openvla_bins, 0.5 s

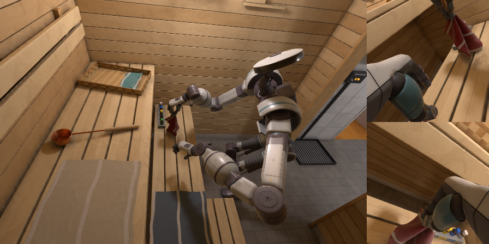R -80 -64 1448, -16 70 69, -98 -18 -4, 0, tips 21 48 154, 30 60 154, 6 63 156. L -12 224 1277, -25 62 75, 77 59 -23, 50, tips 21 -23 153, 30 -93 155, 6 -94 154. Base. Camera 1230, 11 -71 -69

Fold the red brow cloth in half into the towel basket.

113 137 102 129 122 125 0 128 128 128 128 128 128 128 128 128 131 147 109 130 124 128 108 128 128 128 128 128 128 128 128 128 128 128 128
